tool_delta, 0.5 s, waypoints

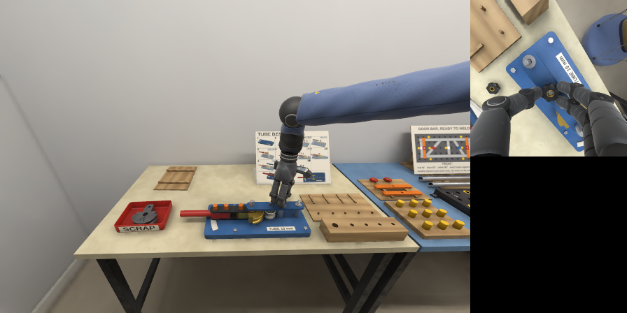R 188 465 556, 0 100 0, -62 -1 -78, 25, tips 0 -23 175, 15 24 177, -15 24 177. Base. Camera 585, 0 44 90, 100 0 0

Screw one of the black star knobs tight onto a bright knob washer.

R502501500500500558485t500520492i500483495m500483494 B500500500
